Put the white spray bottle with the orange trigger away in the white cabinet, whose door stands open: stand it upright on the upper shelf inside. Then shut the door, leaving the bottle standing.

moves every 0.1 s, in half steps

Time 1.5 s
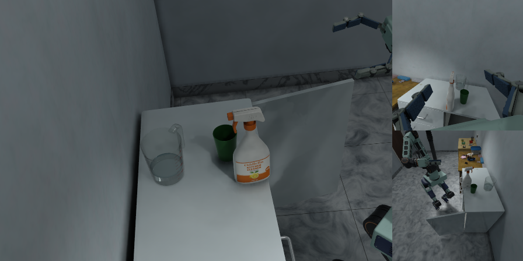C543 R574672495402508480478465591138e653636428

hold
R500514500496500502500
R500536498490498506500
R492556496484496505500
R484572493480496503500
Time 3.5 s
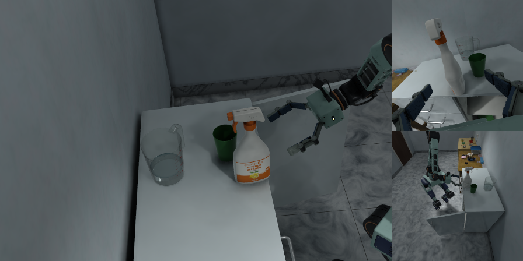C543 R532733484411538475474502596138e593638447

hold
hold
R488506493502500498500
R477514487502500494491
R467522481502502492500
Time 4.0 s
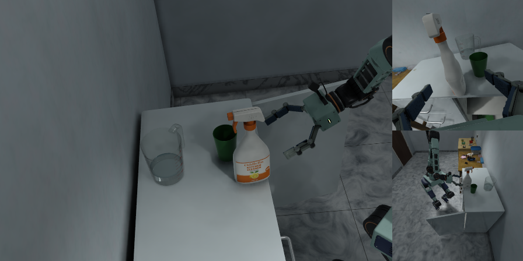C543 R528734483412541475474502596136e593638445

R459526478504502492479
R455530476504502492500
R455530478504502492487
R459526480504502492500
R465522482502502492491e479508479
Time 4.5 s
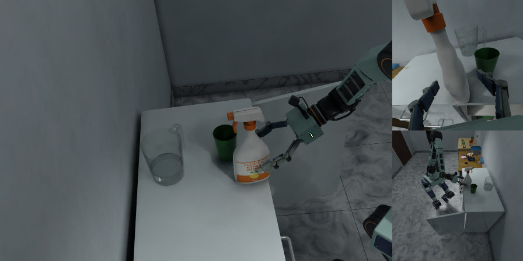C543 R518742477415547478475500597108e589639440

R475518487502500494500e481508483
R482514491
R492506498
hold
hold
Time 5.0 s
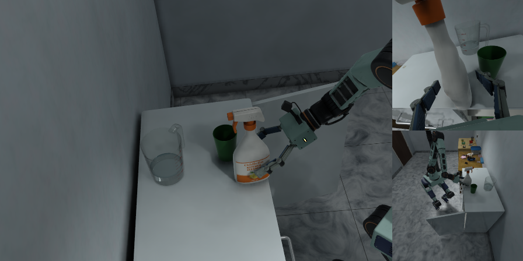C543 R513745475416550478475500597103e586640438

R500498500500502500460
R500500500500502500460
R500500500500500500460
R500500500500500500460
R500500500500500500460
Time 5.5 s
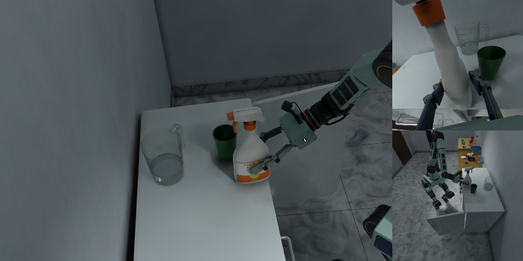C543 R513744475416550479476500597060e586640438

R500500500500500500460
R500500500500500500460
R500500500500500500490
R500498500500500500490
R500488500500500500490
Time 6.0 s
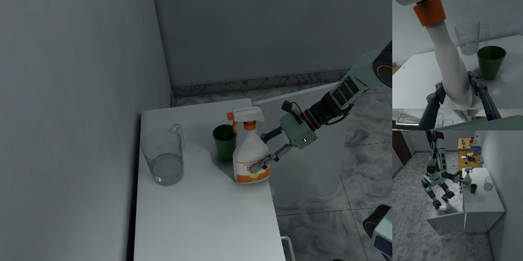C543 R513744475416550479476500597056e587640438

R500474500
R500458500
R500456500
R502466500
hold
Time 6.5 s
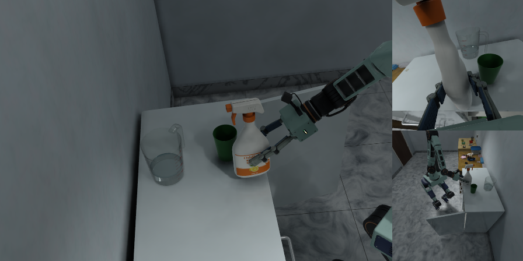C543 R513736475416550479476500597056e599635438

hold
hold
R518496509
R537494516
R555496524498502502500e512496511
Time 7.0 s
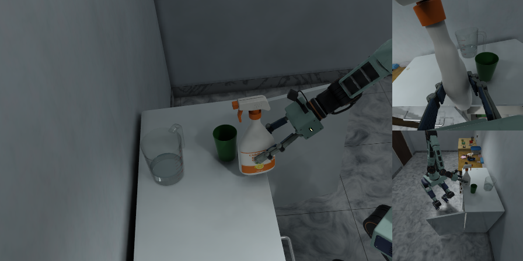C543 R519736477416550479476500597056e601635439

R565500529e505498512
R577508535e495502520
R586518542500502500500
R584536544500504500500
R576552543500504500500
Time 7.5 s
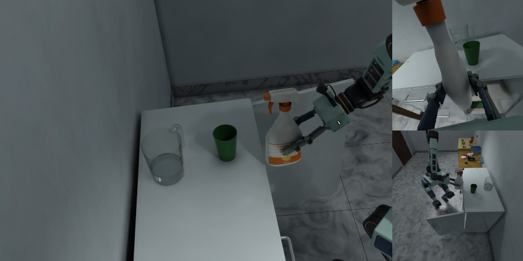C543 R540742488415549481478500598056e595637446

R564570541500504498500
R552584536500506498500e406576598
R539592532500506498500e417588602
R529598527500506498500e436594599
R523598525500508500500e452596594
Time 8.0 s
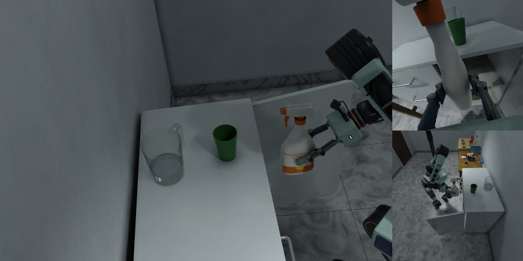C543 R551767497414549485483500599056e572658473

R517598523500508500500e464598587
R511600521500506498500e471596573
R505600518500506498500e477594561
R499598518500508498500e484592551
R493598518500510498500e488590542
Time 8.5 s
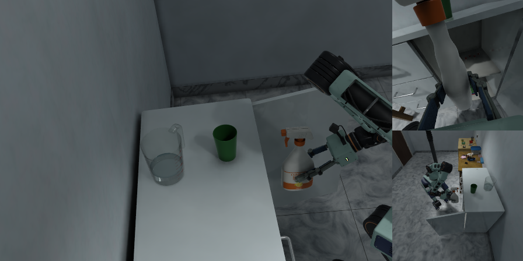C543 R552795502413549492490500600056e564686493

R485598517500508498500e489586532
R475592517500508500500e489578522
R461586516500508500500e486564509
R447580516500510498500e486554499
R429564515500510498500e479534485
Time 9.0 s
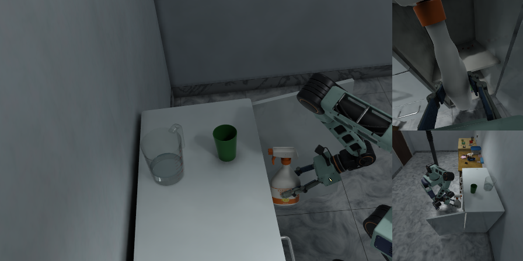C543 R543818507413549498497500600056e561708498

R417544512500508500500
R407524510500506500500
R406510508500506500500
R406498506500506500500e474482463
R412490506500504502500
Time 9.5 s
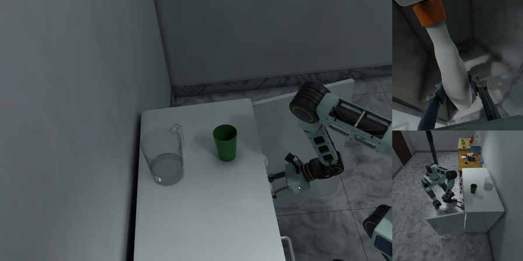C543 R516827509414550504504501600056e554709491

R416488502500502502500
R422488503502504502500
R426488501
R434488501
R442488499e487494477
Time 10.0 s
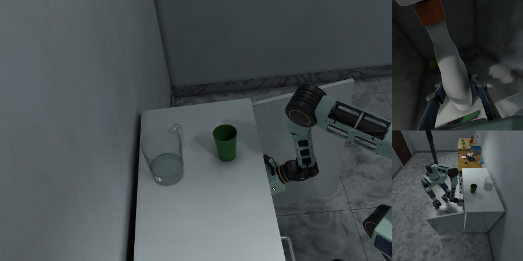C543 R496826510413550506507500600056e551706485

R450490498500502502500
R458494498
R466496500
R474502499
R482508499
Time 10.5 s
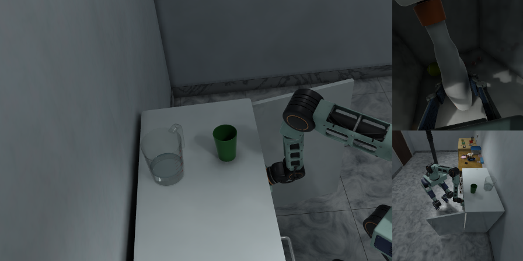C543 R487827509413550506507500600056e548707481

R492510500500500500500
R496506500
hold
hold
R502506498500500500540
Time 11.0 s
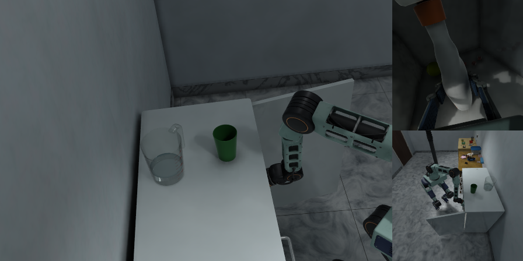C543 R485828509413550507507500600056e548708481

R504504498500500500540
R504504498498500500540
R502502500498500500539
hold
hold
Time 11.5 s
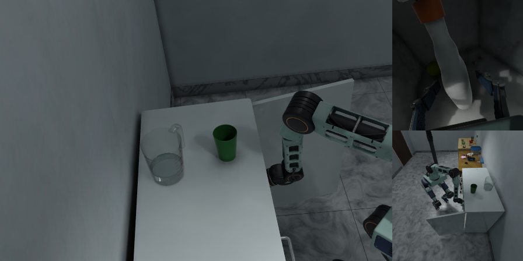C543 R486828509414550506507500600102e548709482

hold
hold
R520496501
R540490500
R556482502500502500500
R566472507500504498500e512470509
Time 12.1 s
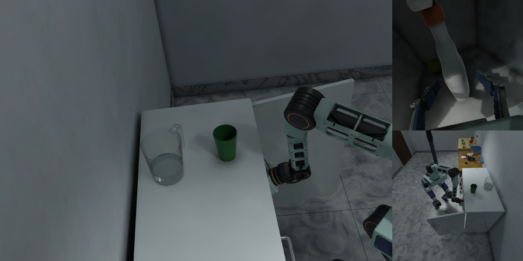C543 R494826509414550507508500600102e550706483

R569456517500506496500e516454507
R567444527500508496500e522440507
R563432535498510494500e528428503
R558424539498514494500
R554420542498514494500
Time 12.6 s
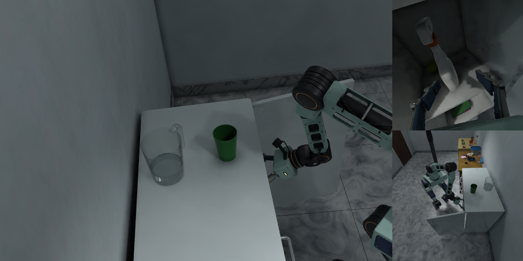C543 R512810517417554515518500598102e556688484

R550420546498514492490
R548418550498514492500
R546418550498516494473e547418476
R544420550498516494500e549422472
R544420552496516492460e555424470
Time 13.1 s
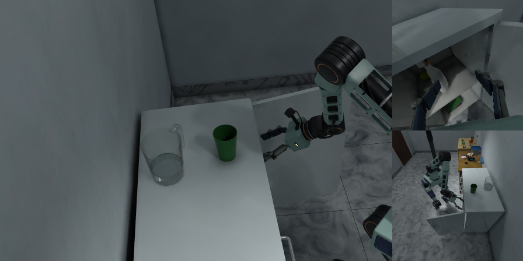C543 R525788530424560525532500595095e569665479

R546422556496516492464
R543424558496516492460
R543426560496516492472
R543428564496518492469
R545436570496518492500
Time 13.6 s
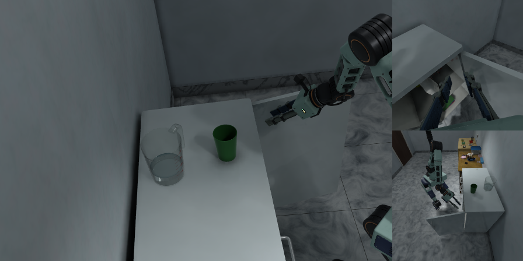C543 R536769544433566533545500590038e585649472

R545442574494518492483
R547452578492518490500
R548462584492518490500e506500508
R550478588492520490500e489514522
R550496588492520490500e481526533
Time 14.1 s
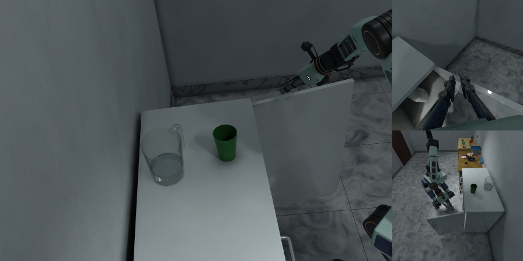C543 R550755569447575540561500579016e590647473

R552514588491520488500e474538545
R552530582491518488500e470548553
R555546574491518488500
R555558562488516489500
R550564552490514492500
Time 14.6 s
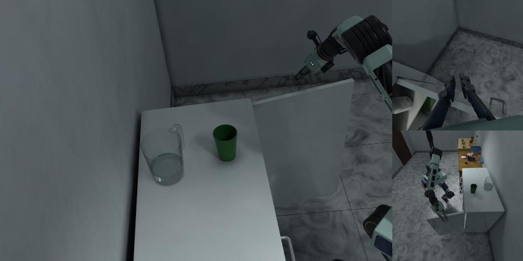C543 R564763589462583540572500569016e583661488

R544560542492514492500
R533548529494510494500
R525538521494506496500
R514520511498504498500
R504506502500502498500
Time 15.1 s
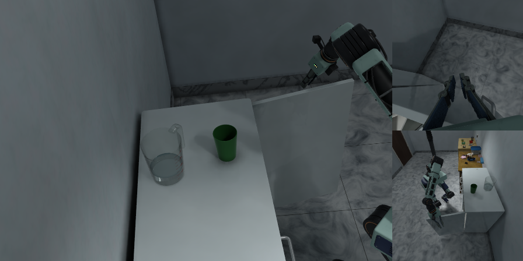C543 R574777598470588537578500562016e582671498

hold
hold
R503500486
R505500472
R508500462
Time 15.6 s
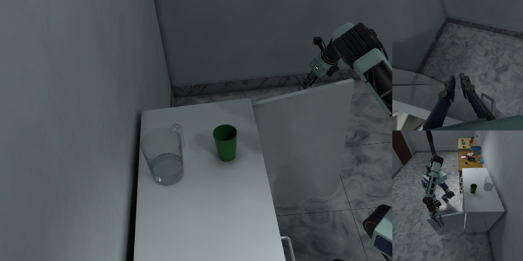C543 R575776595471588537579500562016e582669496

R510500458
R512500452
R512502446e503472472
R513504433e503468466
R515502425498498498500
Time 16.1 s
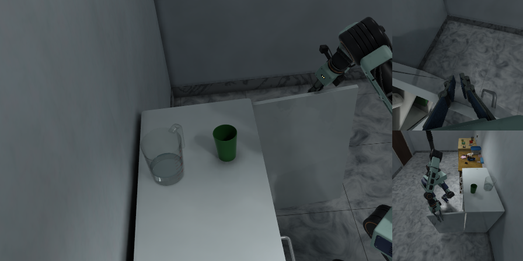C543 R578777581471588537579500562016e583660488

R514500415494496496500
R508502410492494494500
R500502406492490494500
R492500408492488496500
R486502409492488496500
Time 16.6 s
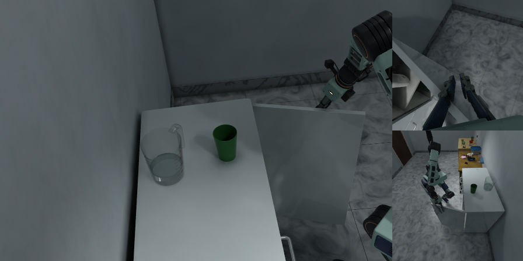C543 R579777556472591531574500567016e587650475

R478502411494486494500
R470502409494482496500
R464500412496480496500
R458500418496478496500
R449500422496478498500
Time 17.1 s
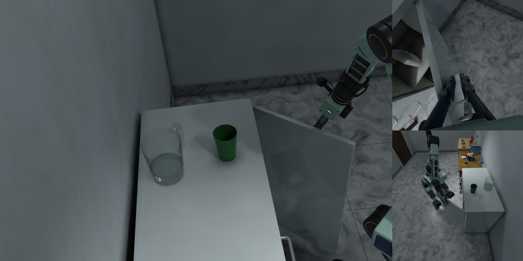C543 R570777532472593523562499579016e591642463

R445502428498478498500e500490464
R439502431498476500500e495494468
R435502435498476500500
R436500445498480500500
R440500455500482502500
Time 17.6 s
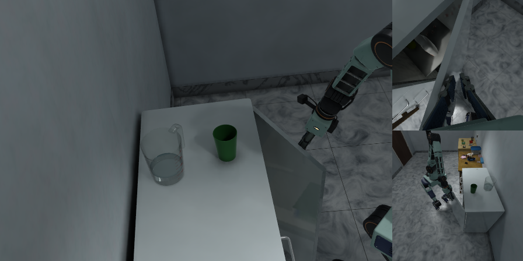C543 R556777516469594517545499589016e590640454

R444500463500482502500
R449498472500486502500
R451498476500488504500
R457500480500490504500
R461500484500490502500
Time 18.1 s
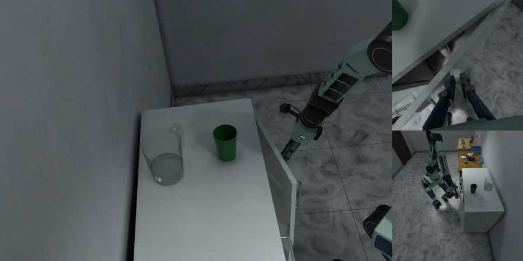C543 R540777506465593512532500595016e587641452

R466500489500492502500
R468500489500494502500
R472498491500494502500
R474498493
R480500495500496502500
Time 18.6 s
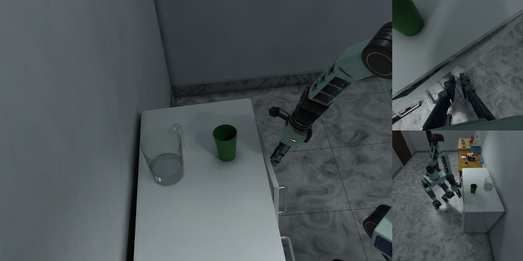C543 R532777504463593510526500597016e584642451

R482500495
hold
hold
hold
R516498501
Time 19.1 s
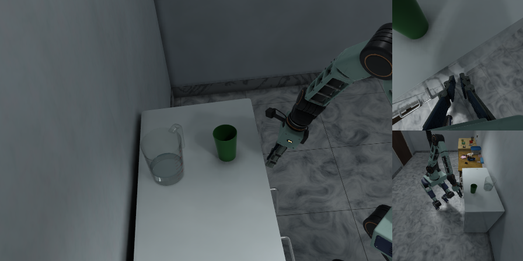C543 R529777503463592510525500597016e584643451

R532492501500500500540
R552478504500500500540
R564464505500500500540
R566444505500500500540
R556426502500500500540
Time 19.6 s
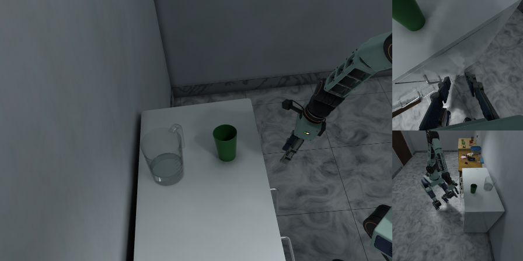C543 R543769504462592510525500597051e597637448

R542416500500498500540
R532416501498500498540
R522432501498500498540
R514450501500500498540
R506472502500500498530
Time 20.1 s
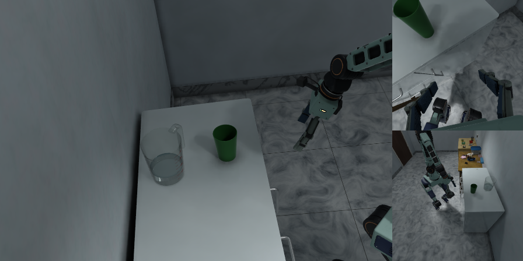C543 R552749504462592510524500597122e623632443

hold
hold
hold
hold
hold
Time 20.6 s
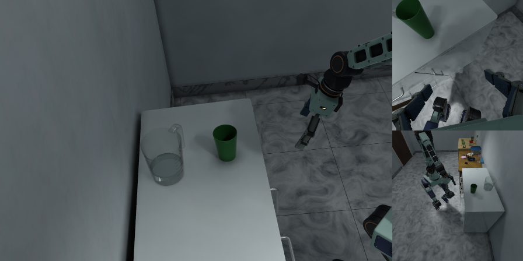C543 R552748504462592510524500597138e623632443

hold
hold
hold
hold
hold
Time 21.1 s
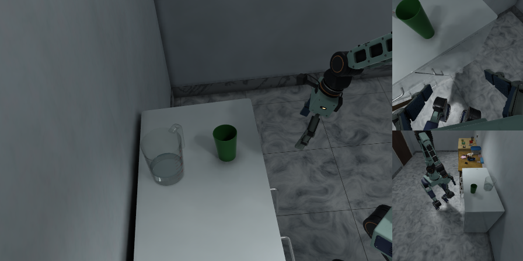C543 R552748504462592510524500597138e623632443

done
